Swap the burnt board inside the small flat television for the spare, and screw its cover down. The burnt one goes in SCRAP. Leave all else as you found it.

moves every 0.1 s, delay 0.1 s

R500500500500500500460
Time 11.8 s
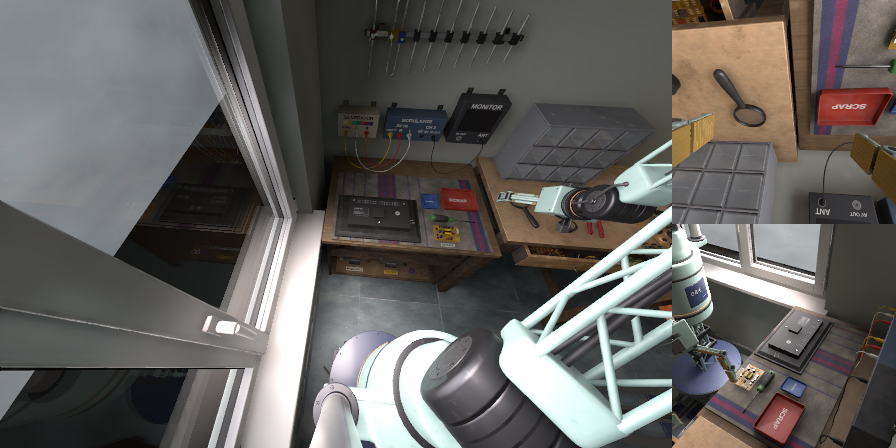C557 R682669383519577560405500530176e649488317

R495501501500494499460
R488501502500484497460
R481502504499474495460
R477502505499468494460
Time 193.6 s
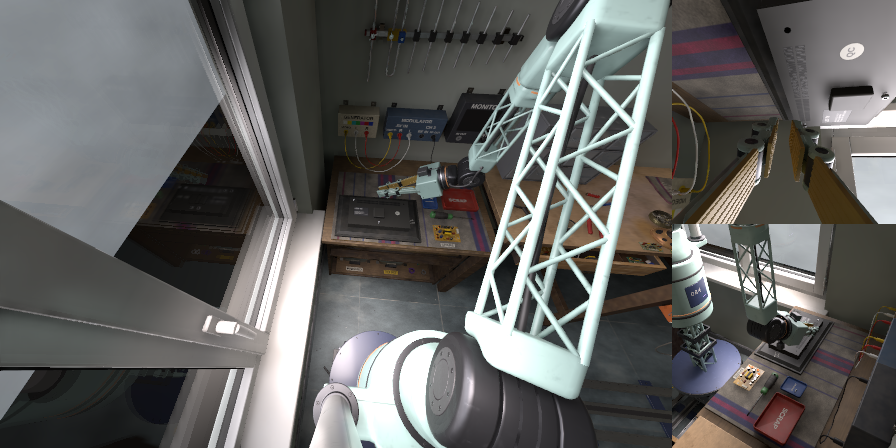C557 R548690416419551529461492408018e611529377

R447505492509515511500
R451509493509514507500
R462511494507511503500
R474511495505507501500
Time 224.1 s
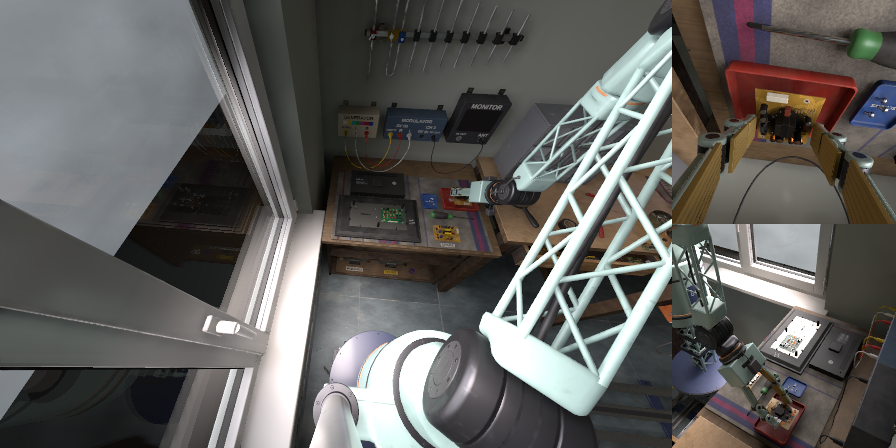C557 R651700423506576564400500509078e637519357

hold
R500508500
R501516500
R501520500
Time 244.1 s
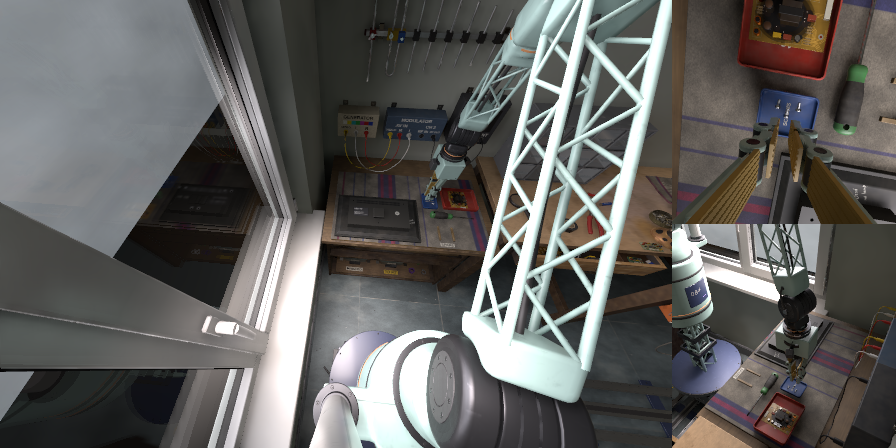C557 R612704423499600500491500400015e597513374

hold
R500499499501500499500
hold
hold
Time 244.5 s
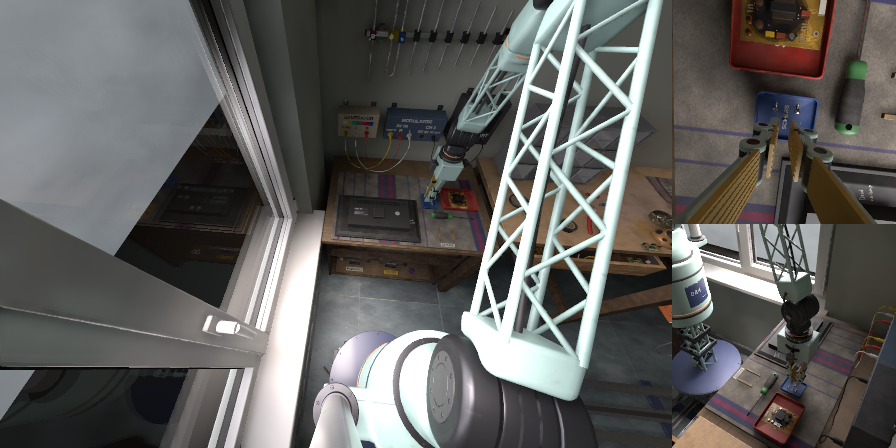C557 R612706422500600500489500401015e597514374

R500504500
R500508501
R500510501
R500508500
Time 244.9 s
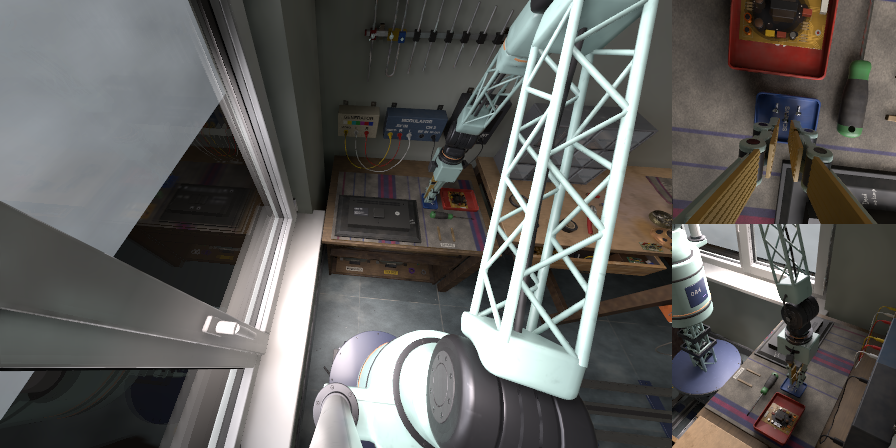C557 R612708423500600500489500401015e597517376

R500505499
hold
hold
R500500501500500500485
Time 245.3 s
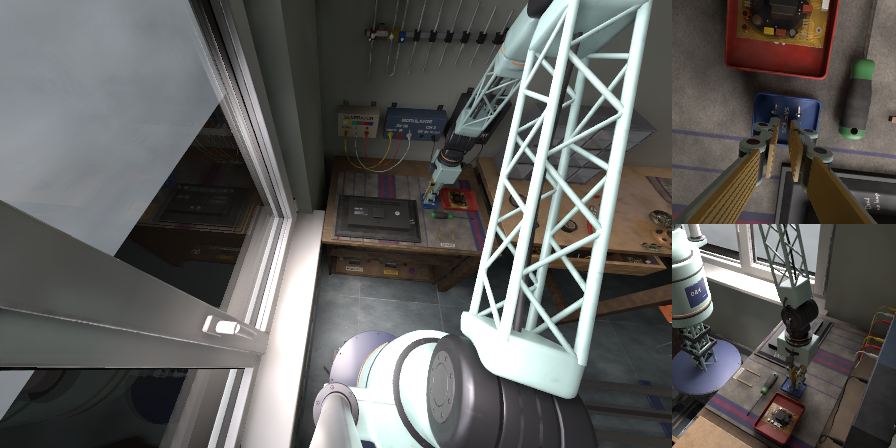C557 R612709422500600500489500401015e597517376

hold
hold
hold
hold
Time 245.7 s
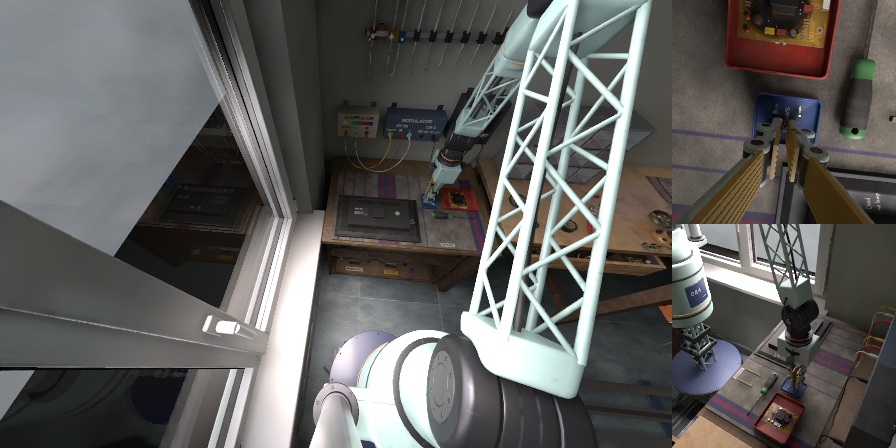C557 R612710423500600500489500401008e597518376

hold
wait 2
R500487499500500501500
R498474499500500503500
R494463495499500508500
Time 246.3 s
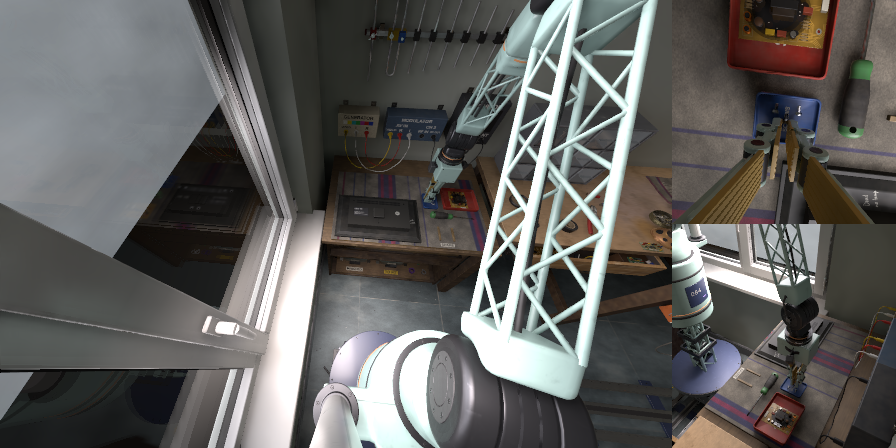C557 R612706422499600500489500401007e597516375

R488462492498501514500
R478468485498501520500
R468477480499500524500
R460488476500500528500
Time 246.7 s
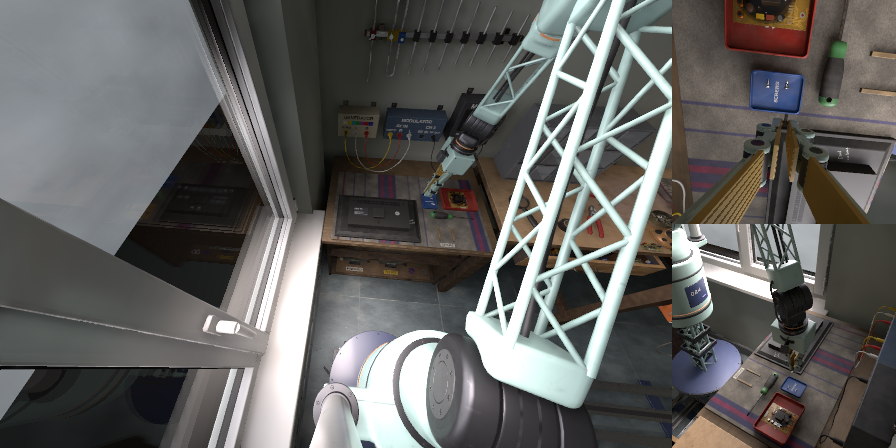C557 R603691416477597499489496401007e603504366

R457494473500502530500
R455499471503504532500
R455501472505507533500
R455500471507510533500
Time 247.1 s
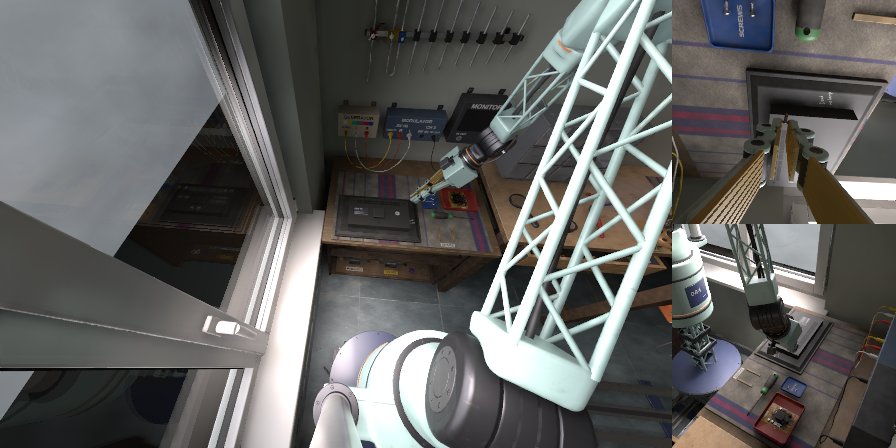C557 R584689404441580504486494401007e616511364

R456500472509513531500
R456500472510516528500
R456501471509518525500
R457503472508519519500
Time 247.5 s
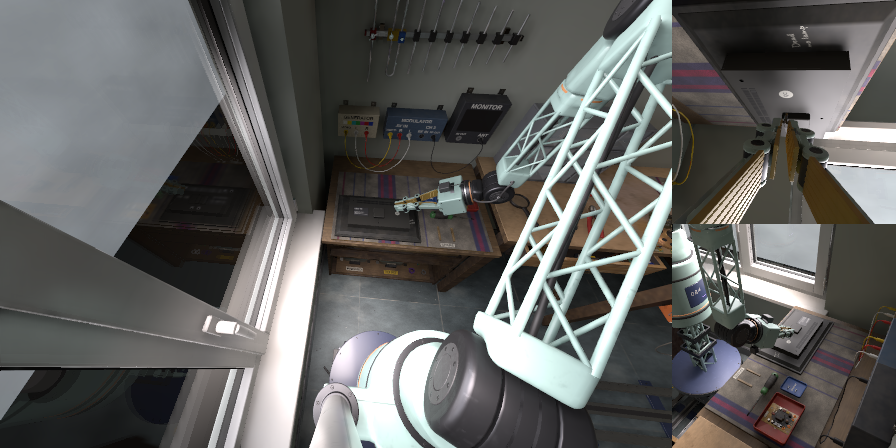C557 R565689392419552529465498406007e632528366

R459506473507519514500
R466509477505516508500
R476511483503511505500
R485510490502506503500
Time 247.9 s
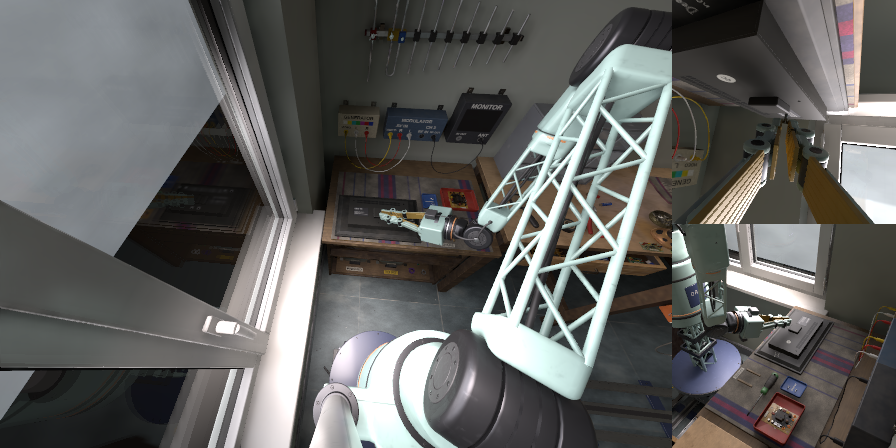C557 R551692383424539552444500417007e636548373

R494508496501502501500
R499506499
R500505499
hold
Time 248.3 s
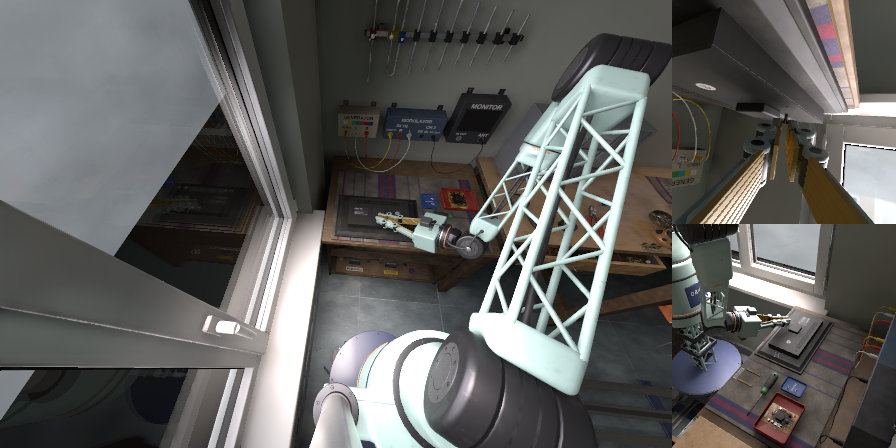C557 R550695382424537554442500418007e636554374

hold
R500500500
R501501500
R502502500
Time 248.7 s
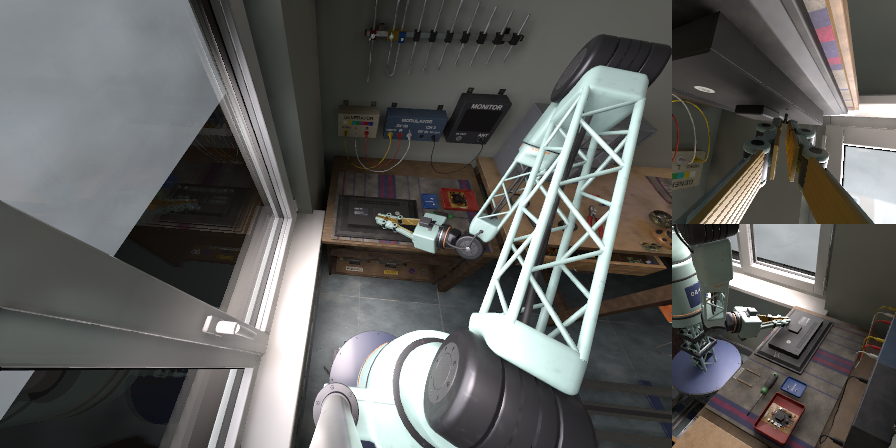C557 R550695382424537554442500418007e636554374

R502503500
R500503500
R500502500
R500502500
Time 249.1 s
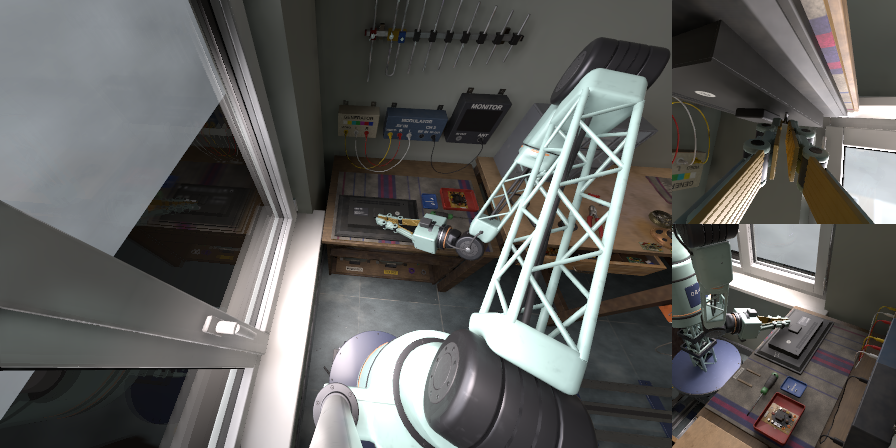C557 R550697382424537554442500418007e637556374

R500503500
R500503500
R501502500
R501501499
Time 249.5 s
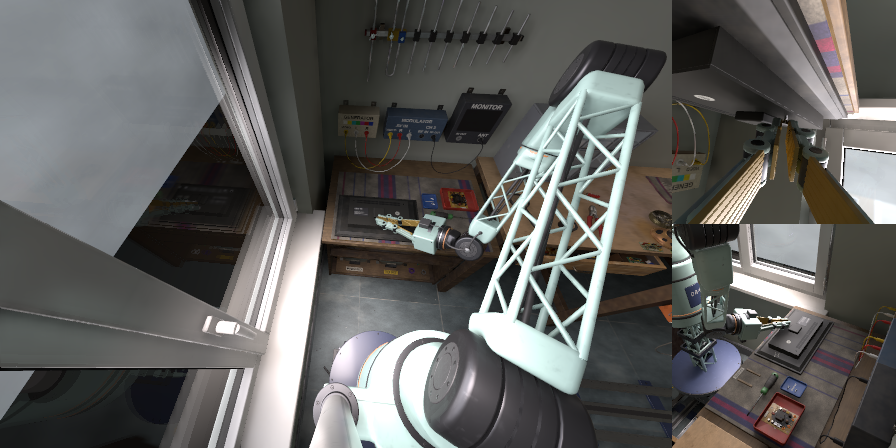C557 R550698382424537554442500418007e637557375

hold
hold
hold
R500500500500500500510
hold
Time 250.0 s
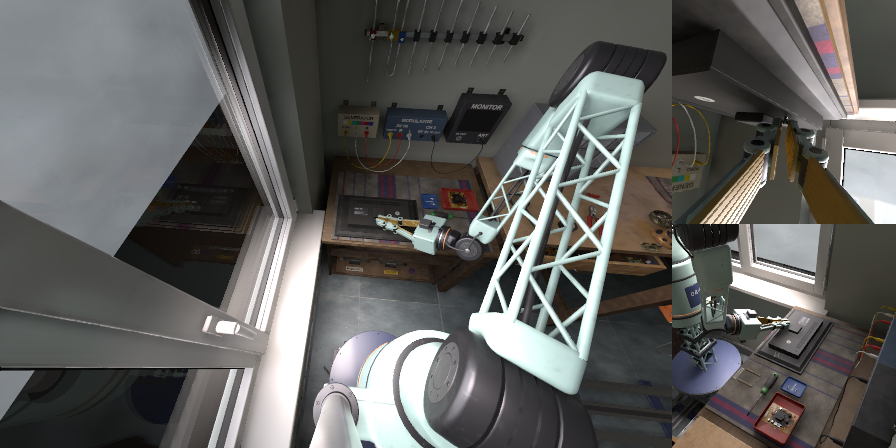C557 R550698382424537554442500418007e638557375

hold
hold
hold
hold
R504489502499498500500
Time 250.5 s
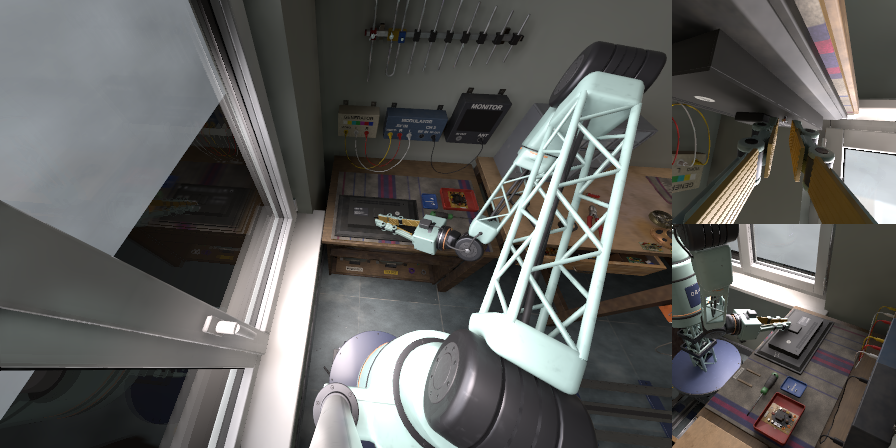C557 R550698382425537554442500419017e638557375

R509479505499495499500
R520477512497489498500
R532483519495483495497
R542491524494480490500
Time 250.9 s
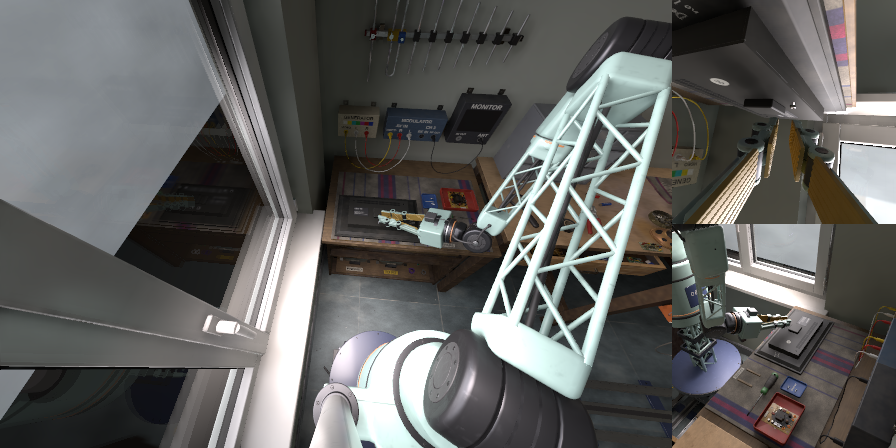C557 R556690385420540545451499413018e637538368

R545498525493480484500
R545503526491481479500
R544503526491483475500
R545503526492487472500
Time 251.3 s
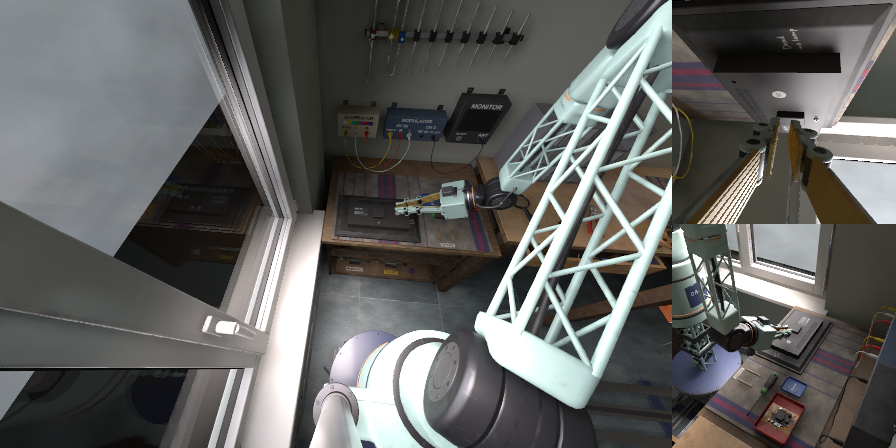C557 R575690395422561515478496403015e628520364

R545503527493490469500
R545502527495493468500
R544503527496495469500
R543506526498497470500
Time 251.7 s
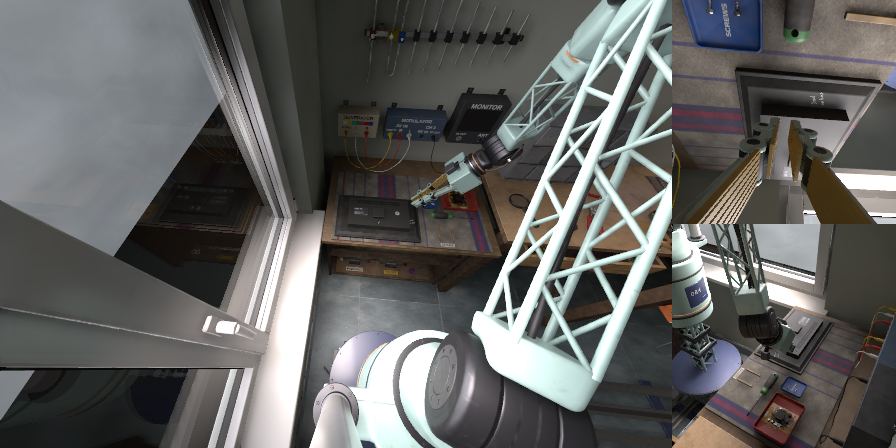C557 R595691406452588499490493401014e613508364

R541511525500498471500
R534519520502498475500
R527527517502499478500
R517530510502499482500
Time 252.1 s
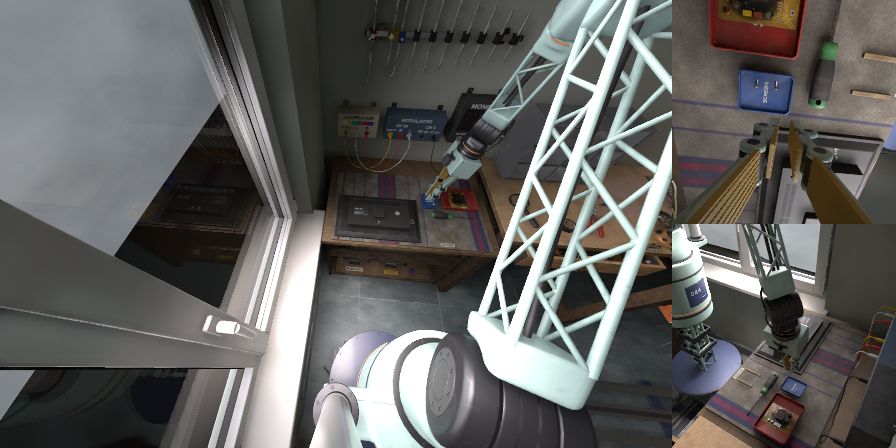C557 R612696416484599498491497400015e604509368

R506526505502499487500
R501516501502499492500
R499508499
R499502498500500498500
